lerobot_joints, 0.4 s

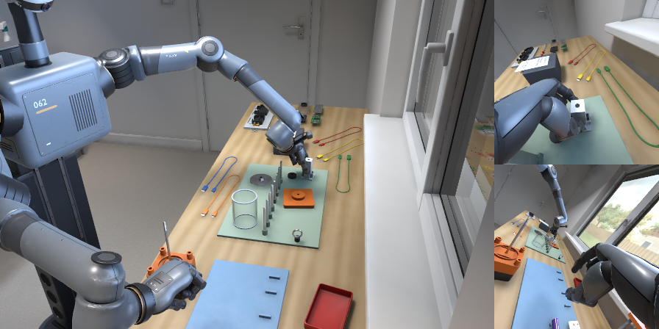R joints 64 35 -29 32 117 -86 -86, 694 -183 177, 4 49 -87, 8 86 50, 18, tips 17 23 123, 26 70 125, 6 44 75, -13 40 67. L joints 80 70 -121 62 -104 57 -27, 574 579 46, 40 16 -90, 49 -87 6, 8, tips 16 -29 123, 25 -64 124, 6 -44 71, -13 -40 63. Torso joints 677. Base. Camera 1133 -595 797, -50 71 -49, 83 56 -3
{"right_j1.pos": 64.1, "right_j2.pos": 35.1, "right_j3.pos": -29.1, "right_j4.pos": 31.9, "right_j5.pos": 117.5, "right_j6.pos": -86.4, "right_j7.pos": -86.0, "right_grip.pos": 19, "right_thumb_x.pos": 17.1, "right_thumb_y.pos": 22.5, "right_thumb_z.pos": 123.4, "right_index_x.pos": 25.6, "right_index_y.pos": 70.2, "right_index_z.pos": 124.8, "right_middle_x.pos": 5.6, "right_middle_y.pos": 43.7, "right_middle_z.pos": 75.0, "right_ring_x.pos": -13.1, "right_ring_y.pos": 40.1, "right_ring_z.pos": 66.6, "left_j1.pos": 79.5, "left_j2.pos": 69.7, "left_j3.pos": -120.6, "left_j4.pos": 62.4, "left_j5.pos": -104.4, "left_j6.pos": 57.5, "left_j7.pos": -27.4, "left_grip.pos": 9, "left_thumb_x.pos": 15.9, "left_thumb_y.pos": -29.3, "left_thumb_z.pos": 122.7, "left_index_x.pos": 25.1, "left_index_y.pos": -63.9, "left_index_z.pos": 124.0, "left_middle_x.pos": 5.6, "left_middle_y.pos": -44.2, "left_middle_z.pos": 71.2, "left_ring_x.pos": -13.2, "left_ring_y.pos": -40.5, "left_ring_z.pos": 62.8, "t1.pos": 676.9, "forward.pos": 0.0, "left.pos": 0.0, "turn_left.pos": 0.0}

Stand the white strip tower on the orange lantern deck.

{"right_j1.pos": 64.1, "right_j2.pos": 35.1, "right_j3.pos": -29.1, "right_j4.pos": 32.0, "right_j5.pos": 117.5, "right_j6.pos": -86.4, "right_j7.pos": -86.0, "right_grip.pos": 19, "right_thumb_x.pos": 17.1, "right_thumb_y.pos": 22.7, "right_thumb_z.pos": 123.4, "right_index_x.pos": 25.6, "right_index_y.pos": 70.4, "right_index_z.pos": 124.8, "right_middle_x.pos": 5.6, "right_middle_y.pos": 43.7, "right_middle_z.pos": 75.6, "right_ring_x.pos": -13.1, "right_ring_y.pos": 40.1, "right_ring_z.pos": 67.1, "left_j1.pos": 79.8, "left_j2.pos": 69.8, "left_j3.pos": -120.6, "left_j4.pos": 62.6, "left_j5.pos": -104.5, "left_j6.pos": 57.6, "left_j7.pos": -27.5, "left_grip.pos": 0, "left_thumb_x.pos": 17.7, "left_thumb_y.pos": -39.1, "left_thumb_z.pos": 120.0, "left_index_x.pos": 24.1, "left_index_y.pos": -54.4, "left_index_z.pos": 121.3, "left_middle_x.pos": 5.6, "left_middle_y.pos": -44.2, "left_middle_z.pos": 67.1, "left_ring_x.pos": -13.2, "left_ring_y.pos": -40.5, "left_ring_z.pos": 58.7, "t1.pos": 677.0, "forward.pos": 0.1, "left.pos": 0.0, "turn_left.pos": 0.0}
